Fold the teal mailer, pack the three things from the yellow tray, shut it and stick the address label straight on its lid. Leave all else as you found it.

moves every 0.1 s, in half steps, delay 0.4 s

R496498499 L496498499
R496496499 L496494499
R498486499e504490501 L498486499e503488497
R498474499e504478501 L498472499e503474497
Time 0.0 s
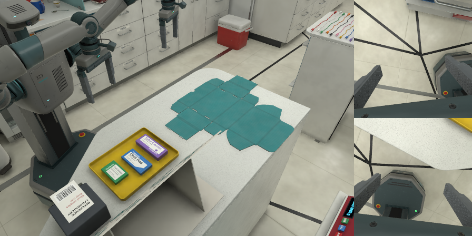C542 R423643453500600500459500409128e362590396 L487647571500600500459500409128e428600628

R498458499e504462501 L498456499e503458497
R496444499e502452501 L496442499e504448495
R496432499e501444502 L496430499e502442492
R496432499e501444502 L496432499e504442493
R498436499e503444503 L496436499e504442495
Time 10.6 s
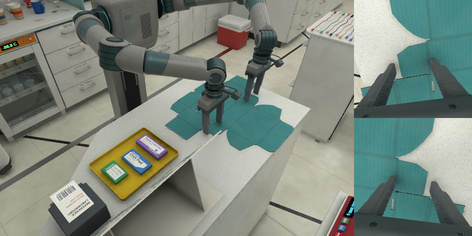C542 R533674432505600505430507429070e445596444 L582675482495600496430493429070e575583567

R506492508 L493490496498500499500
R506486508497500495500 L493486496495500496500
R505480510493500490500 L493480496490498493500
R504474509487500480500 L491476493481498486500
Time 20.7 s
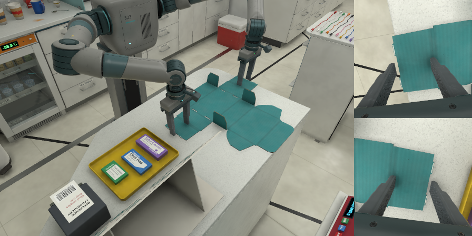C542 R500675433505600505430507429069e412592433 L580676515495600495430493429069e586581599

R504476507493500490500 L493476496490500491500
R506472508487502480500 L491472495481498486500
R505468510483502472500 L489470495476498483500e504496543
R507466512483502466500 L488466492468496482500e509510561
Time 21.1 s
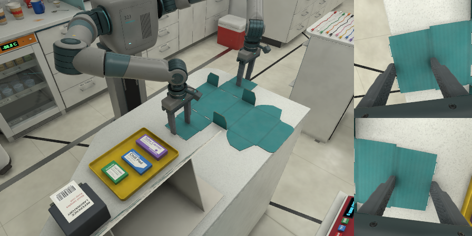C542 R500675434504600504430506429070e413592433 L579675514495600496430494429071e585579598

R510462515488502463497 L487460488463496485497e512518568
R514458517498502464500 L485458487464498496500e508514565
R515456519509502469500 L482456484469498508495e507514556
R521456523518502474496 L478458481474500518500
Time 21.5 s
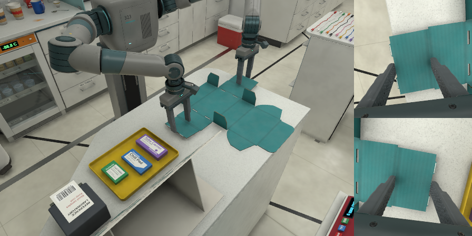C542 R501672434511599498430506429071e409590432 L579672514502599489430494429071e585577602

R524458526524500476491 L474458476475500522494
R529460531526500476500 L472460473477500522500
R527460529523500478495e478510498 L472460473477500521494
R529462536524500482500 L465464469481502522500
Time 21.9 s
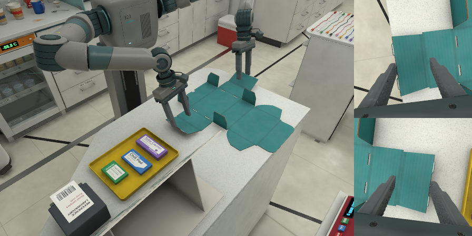C542 R502666436528596492431514429070e399589432 L578666513508596472431486429067e587578612

R534470541525498486494 L459470463485504525494
R542486548527494493500 L454486456492506527500
R546502551528490498490 L454500451498508529491
R546522549529488502500 L452520451502512530500
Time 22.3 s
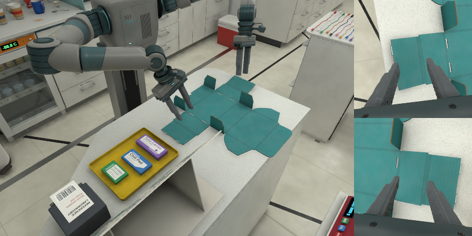C542 R506660440539592503433531432056e394591431 L574660509498592461434469432055e587581618

R542536548529486506490 L453536453506514529490e506540429
R537554544526486512500 L457554461509514526500e505546426
R533562539519488512490 L464564467511512520490e502546428
R521554527512492510500 L475556478509508513500e501538446
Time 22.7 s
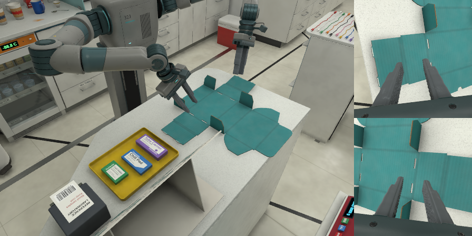C542 R512657446544588517437544436040e397593431 L567657502484589456437457436040e588584616

R510538515 L484538489504504507500e500526465
hold
hold
L498500501
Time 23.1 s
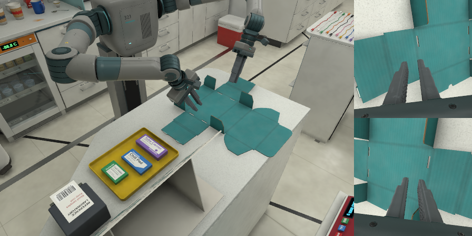C542 R519664453538587532439550438020e408600431 L561664496469587462439451438020e589590605

R499500502
hold
hold
R474486476499500502500 L515478519503500497500
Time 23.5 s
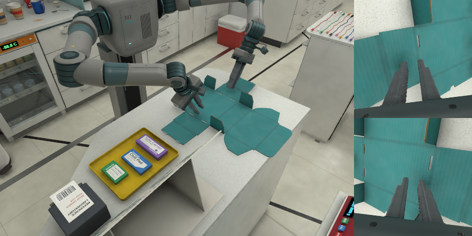C542 R520669455535587535439550438020e411602431 L559669494465587465439450438020e589593601

R452476451496500505510 L530462534504500493510
R435476429486500513500e470470497 L542458543511498484500
R430482424477498521521e483460501 L541468545517498476511
R432490424471498527500e503454505 L540482543523498469500
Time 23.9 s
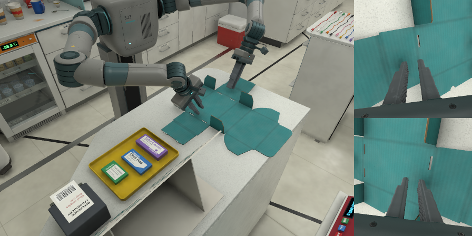C542 R520669455535587535439550438020e411603431 L559669494465587464439450438020e589593601

R433494420468498530532e510452507 L540488541526496466511
R433494420468498530500e514452508 L541490539527496464500
R433496422468500530516 L540490541525496464510
R437510430471500527500 L540502541522498467500
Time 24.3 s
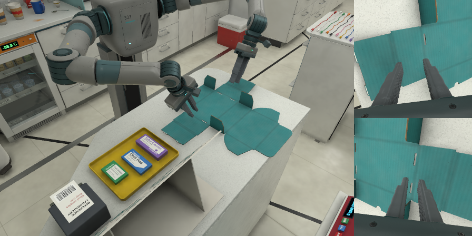C542 R512667446531590530437543436020e407599431 L564664499471590468437457435041e588588605

R445528438477500522507 L536520540518498474507
R464542460 L525538528513498483500e497500480
R483548480491500508500 L513544512e500508479
R497542497 L502540501e500510479
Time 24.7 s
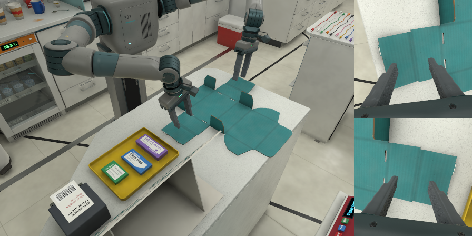C542 R502666433515598515432522430062e407592432 L571663505489597481432478430062e586579602

R502534507 L495530496
R505518510 L491520495
R509508513 L488510492
R509502513 L486504490
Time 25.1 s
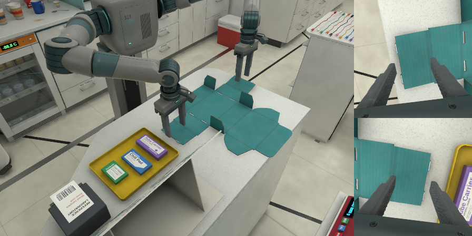C542 R495671426506600506431508428069e407591432 L576667510500599488431492428069e585577600

R511502513 L489502488
R509500513 L492500491
R507498510
R505494510
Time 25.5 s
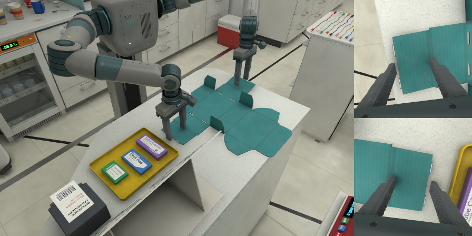C542 R496675426505600505431507428070e409593432 L575672509501599489431493428069e585579597

R504488509
R504482509498500493500
R506476508493500488500 L494498498496500501500
R507474510487500480500 L493492496490500497500
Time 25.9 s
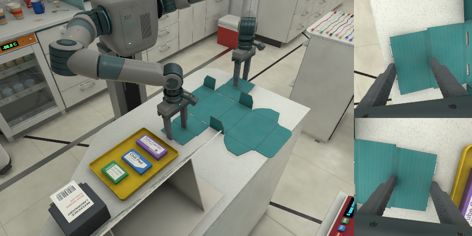C542 R497676427504600504430506428071e410593432 L574672508502599490431493428070e585579595

R507470510485502473497 L491486495484500491497
R509466513485502466500 L490476493474498488500
R510464515488502461500 L486470490468498489500
R510470515494502469500 L488476490473498492500
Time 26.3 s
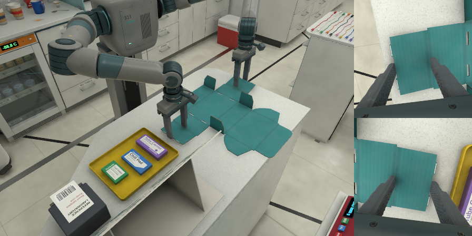C542 R497674428506600502431505428071e409592432 L574672508502599490431494428070e584578595

hold
hold
hold
hold
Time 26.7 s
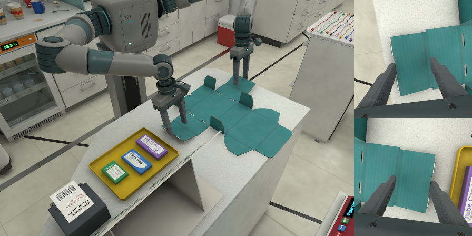C542 R498669428520598492431509428069e400590431 L574670508508598480431491428069e585577600

hold
L493500496
hold
hold
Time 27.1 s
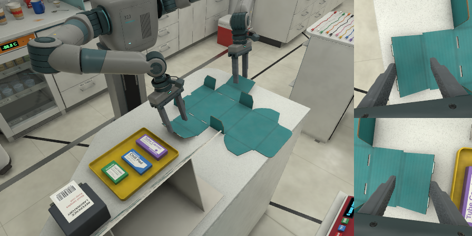C542 R498667429527596491431512429069e396590431 L573668507511596474432488428069e585577603

R509488511507498491500e492500500 L490488493491500508500
R512474516515498485497 L485474487485500515497
R517464520520498481500 L480464482480500519500
R522460525523500478493 L475460478475502522493e507514540
R525460528523500478500 L476460476475500522500
R528458533523500479494 L471460471477500521493
R533464539524498482500 L466464467481502522500
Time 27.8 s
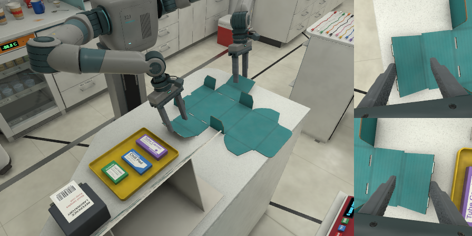C542 R498666429529595492431515429068e394590431 L573666506509596472432485428068e586577605

R537470544525496486494 L459470461485504525494
R542486548527494491500 L454484456490506526500
R546500551528492498490 L452498451496508530490
R547520553530488503500 L451520453501512532500
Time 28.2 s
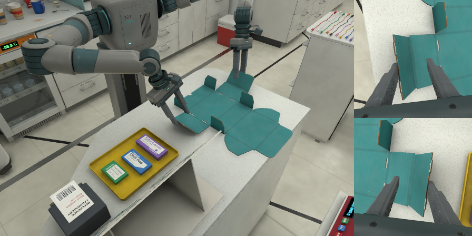C542 R502660433539592504434531432056e390591431 L569660503498592461434469431055e587578611

R544538550529486506490 L453536453504514530490
R539556545526486510500e577542501 L458554459507514525500e502552430
R533566539519488512489 L462564464510512522489e499550431
R521556527512492510500 L474554476
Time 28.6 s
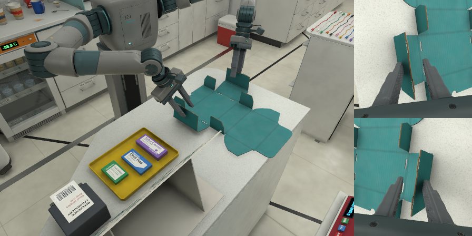C542 R508657439544588517438543435040e394594431 L563657496485589456438457435040e587582609

R511538518 L485538487504504507500
hold
hold
hold
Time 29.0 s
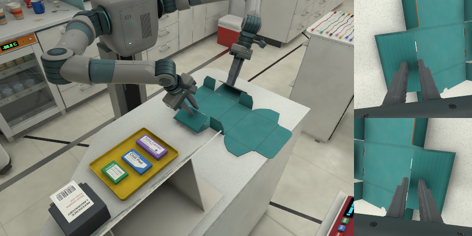C542 R515664446537587533440550437020e405600431 L556664490469587462440451437020e588589599

L498502501
hold
hold
hold
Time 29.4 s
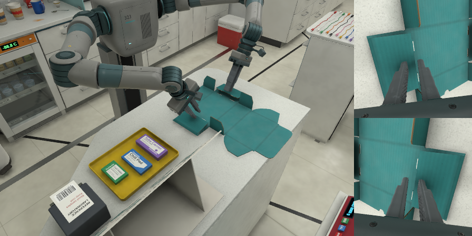C542 R517669448535587536440550437020e408602431 L555669488466587464440450437020e588592595

R492472491497500503500 L506470508506500495500
R484444483491500510514 L512444516512500489514
R471428469477500521500 L525428528523500479500
R463434462466500532537 L533434539534500468527e470414458
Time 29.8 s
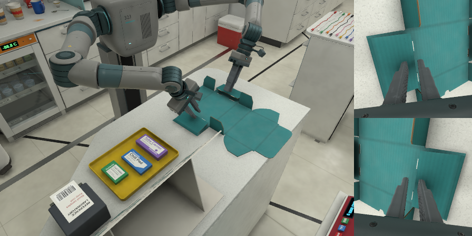C542 R517669448535587536440550437020e408602431 L555669488466587464440450437020e588592595

R460472459457500540500 L538472542543500460500e463416435
R462514460454500543529 L536512540546500457529e458434415
R474552474463500535500 L524552526537500465500e466470415
R489574488474500524506 L510572509526500476506e475500426
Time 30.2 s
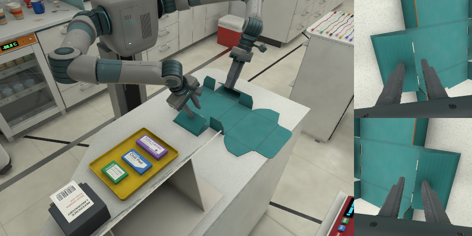C542 R515663446531590532438544435034e409597431 L557663490470590468438456435034e587587595

R499572502486500513500 L498572499515500485500
R505564510492500506500 L491562493
R509544513 L490546493
R509530513 L488530492
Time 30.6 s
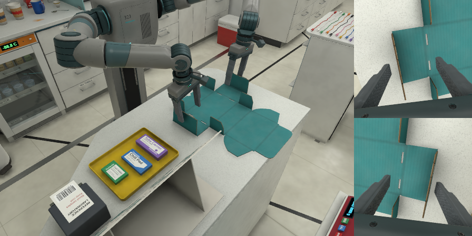C542 R509663440511599511432516429090e417587434 L562663495489599489432485428091e581576585

R508518515 L486516490
R510506515 L485506487
R509494513 L488494490
R507484510 L491484493
